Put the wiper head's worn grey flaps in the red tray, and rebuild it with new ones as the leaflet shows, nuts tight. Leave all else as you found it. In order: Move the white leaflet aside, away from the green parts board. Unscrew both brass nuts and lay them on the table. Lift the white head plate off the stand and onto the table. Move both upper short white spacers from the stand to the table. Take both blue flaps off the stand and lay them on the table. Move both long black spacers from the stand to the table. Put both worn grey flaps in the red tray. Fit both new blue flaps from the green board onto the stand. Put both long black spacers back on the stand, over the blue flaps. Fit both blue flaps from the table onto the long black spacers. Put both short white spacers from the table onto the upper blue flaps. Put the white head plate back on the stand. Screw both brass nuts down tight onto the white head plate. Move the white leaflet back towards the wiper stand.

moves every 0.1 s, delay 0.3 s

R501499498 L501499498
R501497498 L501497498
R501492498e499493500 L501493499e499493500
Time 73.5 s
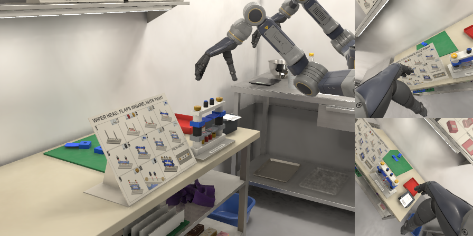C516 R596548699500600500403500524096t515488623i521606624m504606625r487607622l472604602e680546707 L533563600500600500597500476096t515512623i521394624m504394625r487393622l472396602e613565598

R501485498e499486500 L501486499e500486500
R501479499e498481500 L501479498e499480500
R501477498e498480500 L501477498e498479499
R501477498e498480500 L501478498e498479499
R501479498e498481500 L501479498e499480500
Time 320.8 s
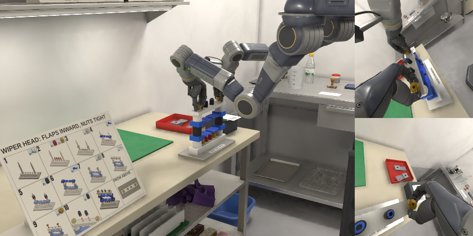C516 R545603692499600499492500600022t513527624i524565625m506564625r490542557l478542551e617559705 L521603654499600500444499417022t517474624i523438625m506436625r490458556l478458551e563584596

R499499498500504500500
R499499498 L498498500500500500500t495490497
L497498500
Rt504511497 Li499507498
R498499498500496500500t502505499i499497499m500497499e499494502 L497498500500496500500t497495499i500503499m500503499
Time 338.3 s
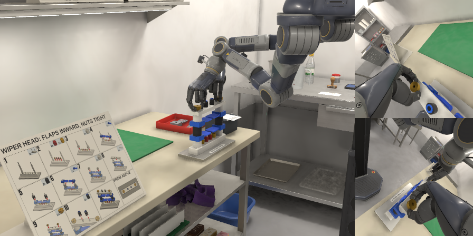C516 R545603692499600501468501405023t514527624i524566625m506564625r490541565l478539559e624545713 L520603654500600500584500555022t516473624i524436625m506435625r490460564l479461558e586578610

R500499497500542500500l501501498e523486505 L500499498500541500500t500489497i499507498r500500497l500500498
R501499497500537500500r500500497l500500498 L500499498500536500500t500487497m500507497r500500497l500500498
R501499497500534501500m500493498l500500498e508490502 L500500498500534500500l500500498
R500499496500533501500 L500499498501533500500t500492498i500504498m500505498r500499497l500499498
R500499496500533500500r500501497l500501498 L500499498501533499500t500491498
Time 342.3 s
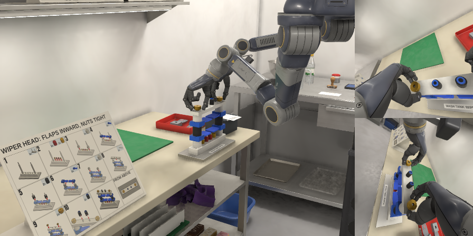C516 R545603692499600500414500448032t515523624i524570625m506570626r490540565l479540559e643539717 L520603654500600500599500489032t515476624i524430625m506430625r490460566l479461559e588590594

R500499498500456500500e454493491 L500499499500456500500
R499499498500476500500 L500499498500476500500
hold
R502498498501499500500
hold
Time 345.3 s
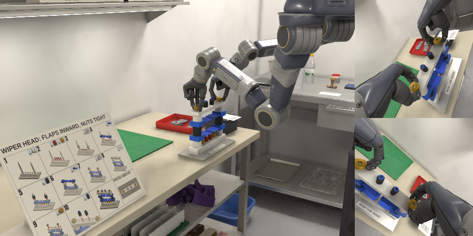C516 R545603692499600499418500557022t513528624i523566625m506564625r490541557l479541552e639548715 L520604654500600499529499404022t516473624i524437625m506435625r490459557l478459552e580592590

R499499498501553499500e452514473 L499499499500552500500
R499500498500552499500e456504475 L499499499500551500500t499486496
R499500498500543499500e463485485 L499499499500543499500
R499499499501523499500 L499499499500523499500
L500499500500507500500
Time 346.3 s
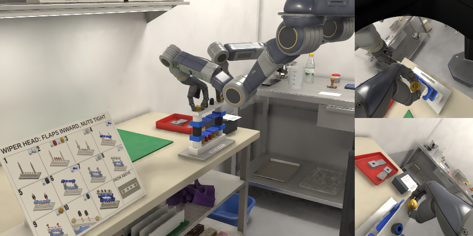C516 R545603691499600500533500594022t513528624i523566625m506565625r490542556l478542551e605554700 L520604654500600501415500447022t517472624i524436625m507435626r490457556l478458551e554575601

R499499499500465499500t499498500i500503500m500503500e520489517 L500499500500466500500t500502500i500497500m500498500
R500499499500452499500t500497500i500504500m500503500 L500500499500452500500t500503500i500496500m500496500
R501499499500448500500t500497500i500503500m500503500e540483524 L502500498499447500500
R502499499500448500500t500497500i500499500m500502500 L503499498499447500500
R503499499501447500500i500498500e547481519 L502499498500448500500i500499500m500498500e536518486
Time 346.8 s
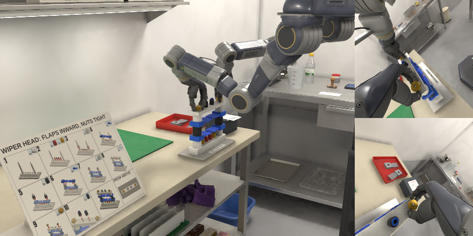C516 R544603692499600500496500600027t513526625i524568625m506568626r490542556l478542551e610550705 L520604655500600501441500419027t516475624i524433626m507433626r490457556l478458551e559580599

R502499500501447500500t501499500i500499500m500501500r500499502l500499503 L501500499500449500500t499500500i500499500r500500503l500502504
R501499500500450500500i500501500r500499506e538478510 L500500499500450500500r500501504l500501503
R500500500499453500500t502500500r500500505l501498506 L500500499500453501500r500502507l501502506
R500499500500461500500m500500499r500500503e515474504 L500500499500461501500m500501500
R499498500500469501500i500501500r500500502l500500503 L500500499500469500500r500500503l500500503
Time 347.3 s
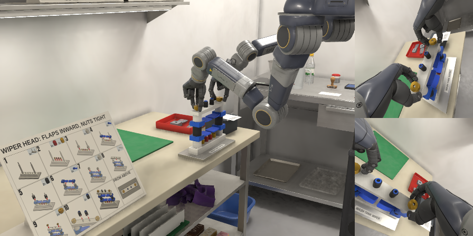C516 R545603691500600500414500551032t513523625i524569625m506570626r490541557l478541552e633540716 L520603654500600500536500407032t516477624i524431626m507429626r490457558l478459553e578592591

R499499500500471501500r500500502l500500502 L500500499499472500500r500500502l500500502
R500499501500472500500r500500502l500500502 L501500499499471500500r500500502l500500502
R500499501500472500500r500500502l501499502 L501500499500471500500
R500499499500471500500r500500502e503536497 L501500499500471500500
R500499498500469501500r500500502e497548493 L501499499500471500500r500501501
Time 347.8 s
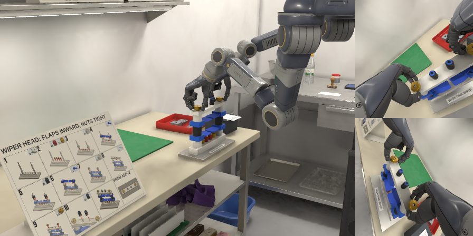C516 R545604691500600501401500486033t515523625i524570625m506570625r490541563l478540558e642528718 L520603654500600500586500450031t516477624i524430626m507430626r490459564l478460558e586593590

R500499498500463500500e485541491 L501499499500464500500
R500500498500455500500 L500500499500455500500
R500500498501450500500 L500500499500450500500
R500500498501448500500e449495490 L499500498500449500500
R500499498500463500500 L500499498500464500500
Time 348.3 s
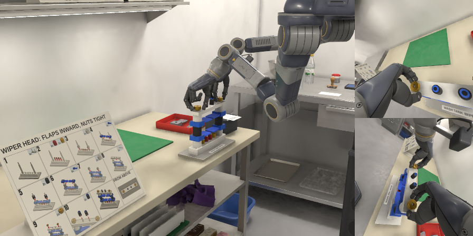C516 R545603692500600500428500431033t515523625i524570625m506570625r490541565l479539559e640545716 L520604654500600500599500511031t516477624i524430626m507430626r490460566l478461559e589588598

R499498498500484500500 L501499498500485500500
hold
hold
R502499499 L501499498
hold
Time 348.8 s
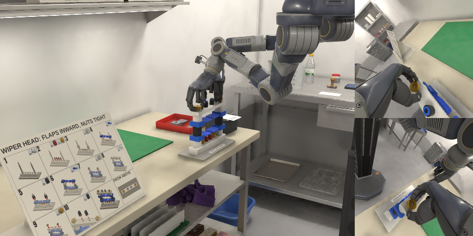C516 R544603692499600499483499401033t515523625i524570625m506570625r490541566l479539559e622545712 L520604654499600500574501567031t516477624i524430626m507430626r490460566l478461559e586576612

hold
L499499498
hold
hold
hold
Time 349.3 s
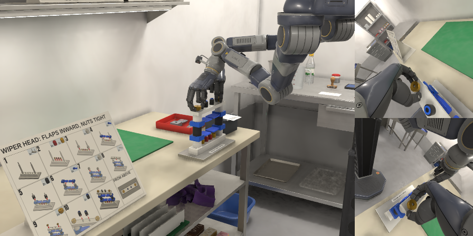C516 R545603692499600500483499402033t515523625i524570625m506570625r490541566l479539559e621545712 L520604654500600500575500567031t516477624i524430626m507430626r490460566l478461559e586576612

hold
Rt500506500i500496500m501496500 Lt499495500i499506500m500506500
hold
R500500498501501500500i500496500m500496500 Lt500495500i500506500m500506500
Rt500500499i500496500m500496500 Lt500499500i500501500m499502499
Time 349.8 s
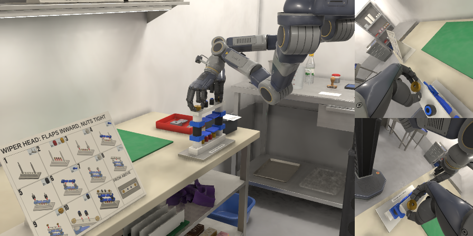C516 R545603692499600500483500402033t515523625i524570625m506570625r490541566l479539559e622545712 L520603654500600500575500566031t516477624i524430626m507430626r490460566l478461559e586576612

R501499498500501500500i500501500m500496500 L500500499500501500500t501494498i500503499m499504498
R501499498500502500500m500496500 L500500499500502500500t501488497i499506498m499506497r500500497l501500498
R501499499500505500500t500504500i500499500m500500499 L500499498500505500500t501484496i499508498m500508497
R501499499500511500500t501510498i499495499m500498498r500500499l500500498 L501499498500511500500t501485496r500500497l501500497
R501500499500527500500r500500497e525503506 L500499498501527500500r500500497
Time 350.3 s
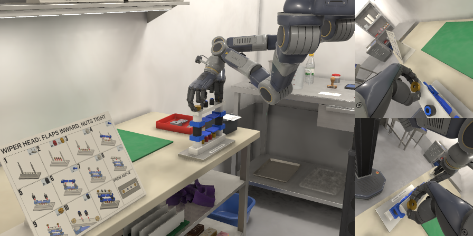C516 R545603692499600500481500402026t515525624i524567625m507564625r490541566l479539559e622545712 L520603654500600500575500566024t515474624i524435626m506435626r490460566l478461559e586576612

R501500498500543500500t501507498l501500497 L500499498501543500500r500500497l500500498
R501499498500548500500t502507498m499496499r500500497e540499507 L501499498500548500500i499506498r500500497l500500498e506526470
R500499498500546500500t502509498i500495499m499495499r500500497l501501497 L501499498500546500500r500500497l500499498
R500499498500541500500t503511498i500494499 L500499499500541500500
R500499498500537501500t503512498m500495499r500500497l500500498 L500499499500536500500r500499497l500499498
